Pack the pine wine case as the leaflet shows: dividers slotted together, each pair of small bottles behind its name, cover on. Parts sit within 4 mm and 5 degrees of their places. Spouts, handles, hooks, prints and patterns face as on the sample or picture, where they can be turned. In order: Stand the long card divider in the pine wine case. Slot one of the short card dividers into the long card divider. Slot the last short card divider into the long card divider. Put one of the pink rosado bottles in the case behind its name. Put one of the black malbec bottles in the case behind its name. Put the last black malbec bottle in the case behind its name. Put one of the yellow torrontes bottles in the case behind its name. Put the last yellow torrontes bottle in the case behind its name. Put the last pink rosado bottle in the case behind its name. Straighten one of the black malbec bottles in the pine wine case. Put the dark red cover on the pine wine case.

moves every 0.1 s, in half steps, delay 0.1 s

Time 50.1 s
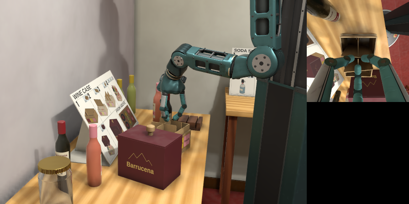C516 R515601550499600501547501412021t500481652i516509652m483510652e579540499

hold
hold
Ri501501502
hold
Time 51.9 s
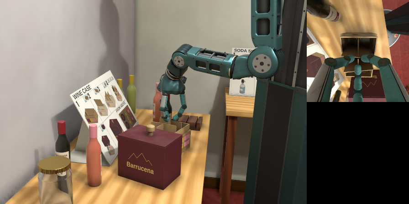C516 R515601550499600501547501412021t500481652i516509652m483510652e579540499

R501510498499494497500t500489501i511506503m492505502
R499484497499486497500t500490501i512507503m491505502
R496460491501480498500t500493501i511506503m491505502
R481450476502474501500t500501500i502501500m498501500
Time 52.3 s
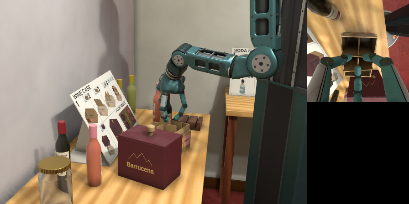C516 R514599550500600500551500414037t500472653i524514654m478513653e579540499

R464454456499470502500t500504499i496498498m502499499
R447464443500466500500i495497498
R434474432500466500500
R426480425498466499500t500501500
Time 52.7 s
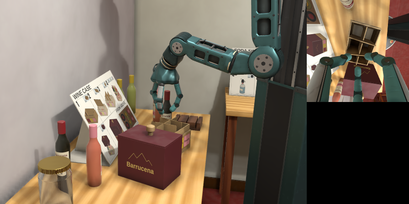C516 R507589542500600501569501428038t500473652i524514653m477514653e579540501

R426480422497466501500
R426482421497466501500
R429484420499466502500
R429484420500468500500
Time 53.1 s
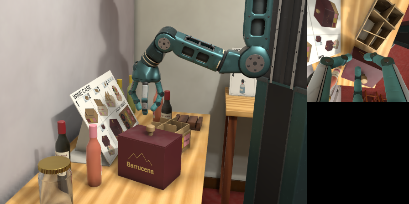C516 R491585525500600501585501448036t500474652i523513653m477513653e571541506

R426486421498468499500
R424486422497468501500
R426488422497468501500
R430488423499468502500
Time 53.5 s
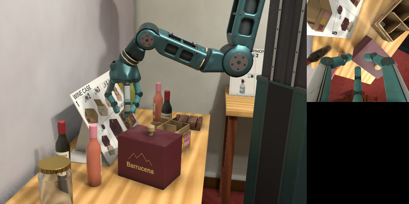C516 R475582507500600501596500471036t500474652i523513653m477513653e556540505

R434490424499470502500
R444492434497474501500
R455494449500478500500
R470498466500486500500
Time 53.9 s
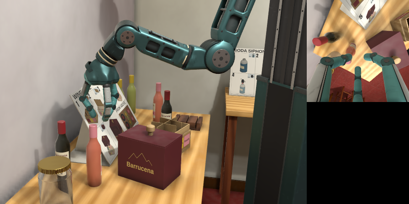C516 R461580490500600500600500493036t500474652i523513653m477513653e542537501

R483500480497492501500
R493500492
hold
R500498500
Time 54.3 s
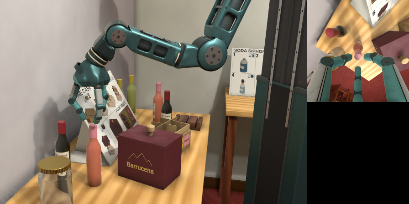C516 R456579485500600500600500501036t500474652i523513653m477513653e537535499

hold
hold
hold
R499512502
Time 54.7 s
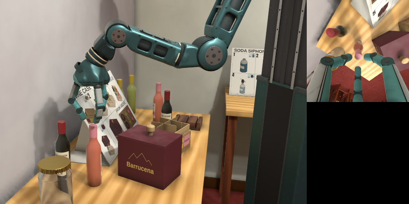C516 R456579485500600500600500501036t500474652i523513653m477513653e537535499

R498526504
R501534503
R502536501500498500500
R500524500
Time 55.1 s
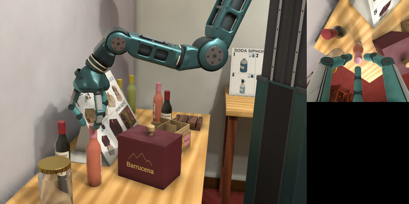C516 R456585485500600500600500501036t500474652i523513653m477513653e538535500

hold
hold
hold
Rt500505500i495497500m505497500
Rt500511500i490494500m510494500
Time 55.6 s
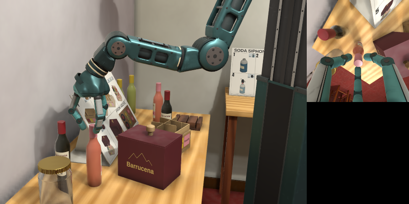C516 R456587485500600500600500501035t500474652i523513653m477513653e538536500

Rt500505498i493496497m507496497
Rt500501500i498499499m502499499
Rt500502499i496498498m504498498
Rt500511496i486492494m514492494
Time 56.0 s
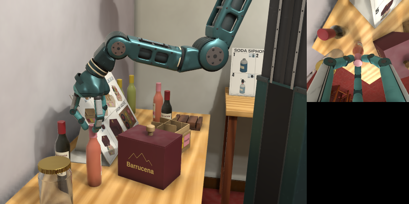C516 R456587485500600500600500501022t500480652i517510652m483510652e538536500

Rt500519492i477487487m523486487
Rt500521489i474485483m527485482
R500496500502502501500
R500490500502506501500
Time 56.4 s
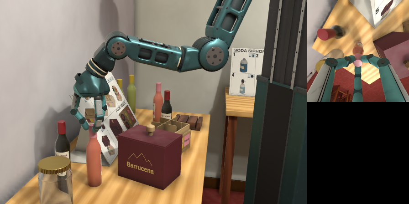C516 R456587485500600500600500501017t500483651i515508651m485508652e538536500

R500480500500514500500
R501470503498522499500
R506464514500528500500
R515460535500532500500
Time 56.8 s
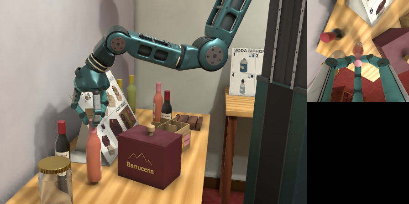C516 R456582486500600500599500489017t500483651i514508651m485508652e538535499

R524458553500536500500
R531460566500538500500
R534460572501538498500
R536460578501538498500
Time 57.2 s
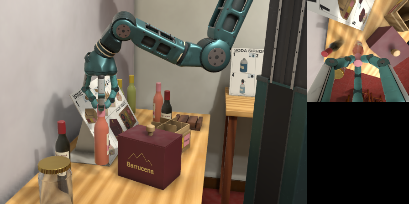C516 R462573498499600500592501462017t500483651i514508651m485508652e540536501

R540460580501538498500
R544460580501536498500
R547462579503536499500
R549464578503538499500
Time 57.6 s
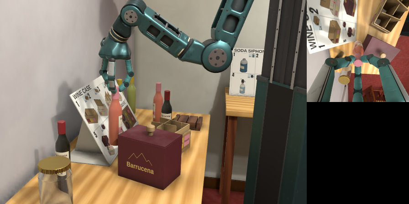C516 R471565516499600500578501437017t500483651i514508651m485508652e543537505

R552462577500538500500
R558464575500536500500
R562468571501536498500
R566472568502536496500
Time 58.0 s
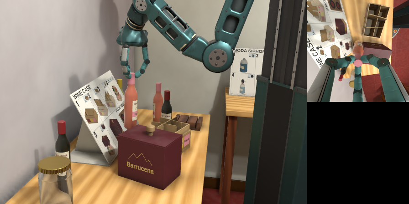C516 R483557533498600500557501418017t500483651i514508651m485508652e546538509

R568476568501536498500
R574482566501536498500
R575490564501536498500
R574496561501536498500
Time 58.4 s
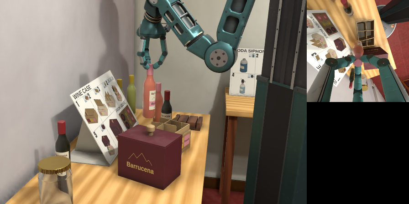C516 R498552548499600500532500405017t500483651i514508651m485508652e550539513

R566498555501532498500
R555500545501526498500
R541500533501520498500
R526500523501514498500
